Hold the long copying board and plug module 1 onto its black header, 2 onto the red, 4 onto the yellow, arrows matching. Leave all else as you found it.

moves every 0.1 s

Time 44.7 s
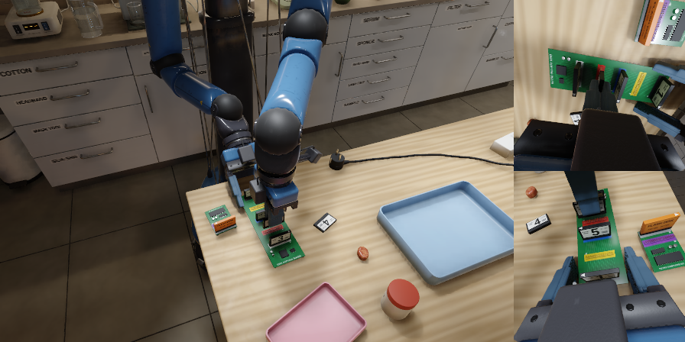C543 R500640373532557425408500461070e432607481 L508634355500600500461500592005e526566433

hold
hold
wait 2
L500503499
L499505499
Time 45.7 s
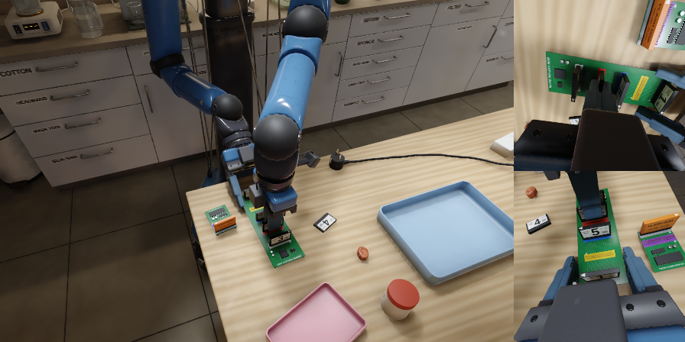C543 R500640373532557425408500461069e432607480 L508637355500600500460500592005e525564431

L501508502
L501511503
L501514504
L501516505
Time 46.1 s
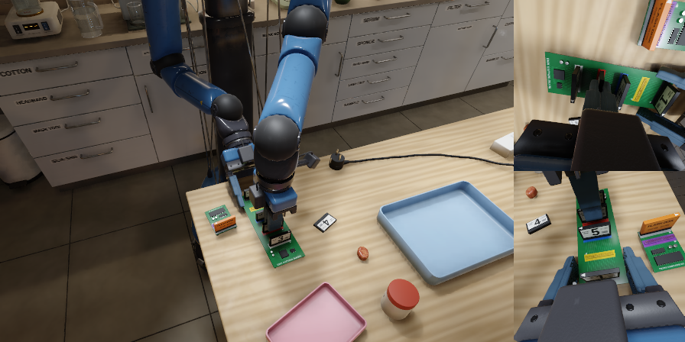C543 R500640373532557425408500461069e432607480 L508638355500600499460501592005e525564432

L502516505
hold
hold
L501507503502500500510
R500500500500500500515 L500502501502500500513
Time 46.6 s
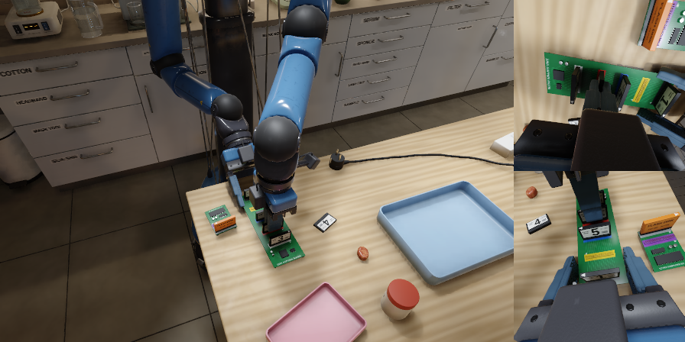C543 R500640373532557425408500461069e432607480 L508638355500600500460500592005e525564431

L500500501
hold
hold
hold
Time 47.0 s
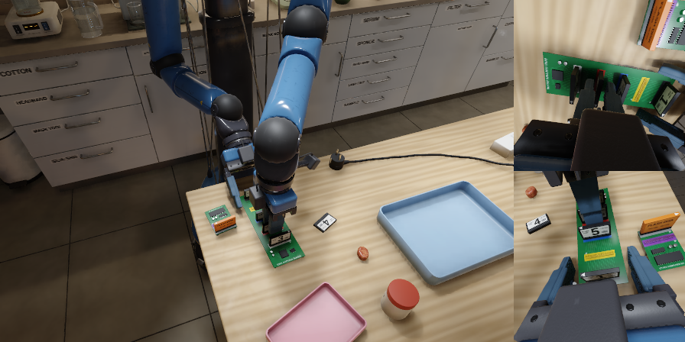C543 R500640373532557425408500461084e432607481 L508638355500600501460499592018e525564431

R500499500
R500498500 L500498500
R500493500 L500492500
R500485500 L500483500
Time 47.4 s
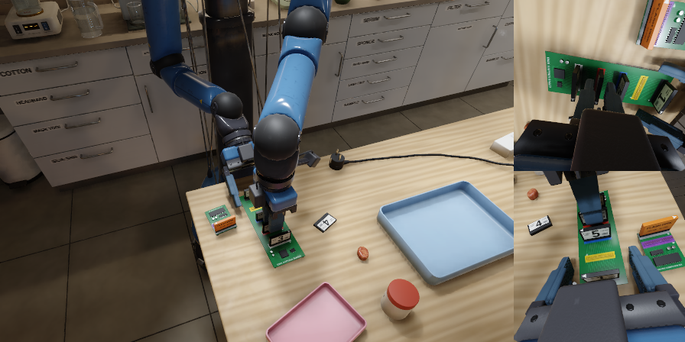C543 R500638373532557425408500461084e432607481 L507635355500600501460499592018e525564432

R500474500 L501473501
R500468500 L502467501
R500479500 L511474505
R500493500500500500480 L522485511
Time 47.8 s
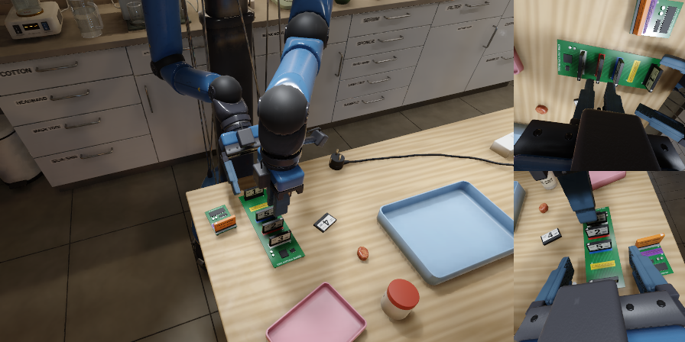C543 R500628373532557425408500461084e433607480 L511624357500600500460500592018e527568434

L535494516501498501500
L544497520502497501500
L548500522503497501500
L548502522503497502500
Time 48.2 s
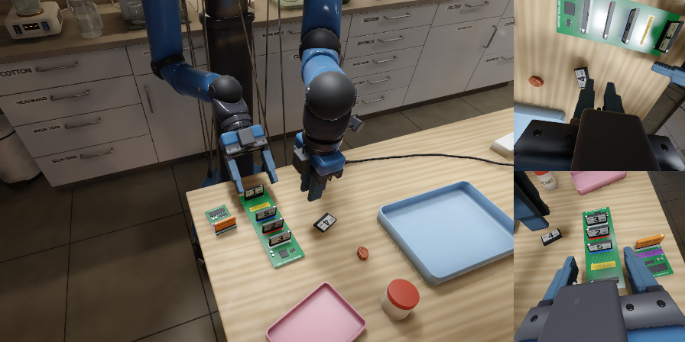C543 R500628373532557425408500461064e433607480 L530622365498600503457497590018e536579441

L548503522501497502500
R500498500 L547503522498497501500
R504490499502499502500 L547503521496497501500
R509483497505498503500 L545504519495497501500
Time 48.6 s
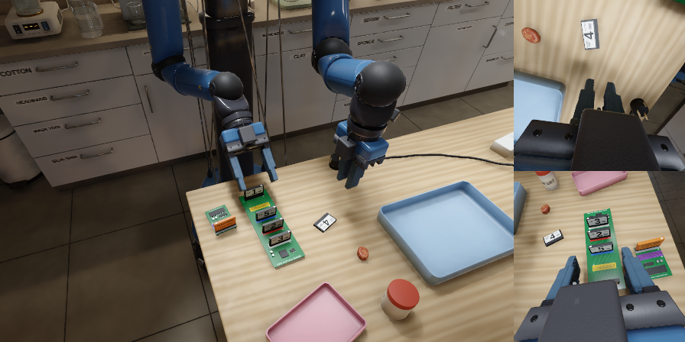C543 R501625373532560426409499460064e434608478 L550623375495600498453500588018e546589450

R516484494509497505500 L537504515496496501500
R521489492512496508500 L526503511498497500500
R523493492513495509500 L514501505499499500500
R523496492514494509500
